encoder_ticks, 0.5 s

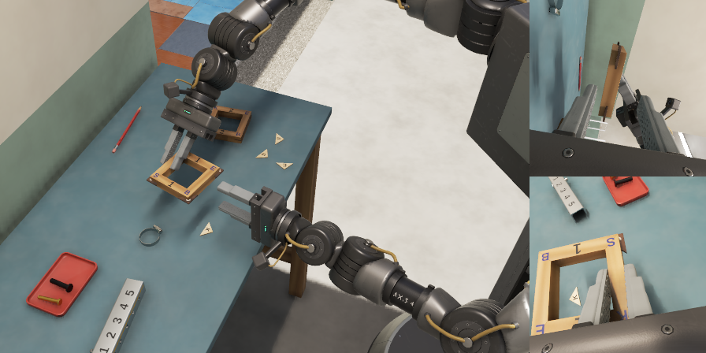R joints 86 66 -108 90 -20 6 -97, 643 -427 127, 63 41 -66, 53 -84 -1, 16. L joints 40 -12 -73 63 13 -7 -56, 574 -293 125, 58 -81 -1, 0 -1 100, 46. Torso joints 759. Camera 814 457 1014, -27 -63 -73, -92 39 1
3025,2801,823,3068,1818,2115,947,16,2505,1909,1214,2767,2192,1970,1415,46,759

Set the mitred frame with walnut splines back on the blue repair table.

3011,2813,827,3047,1828,2109,957,0,2505,1909,1214,2767,2192,1970,1415,46,759
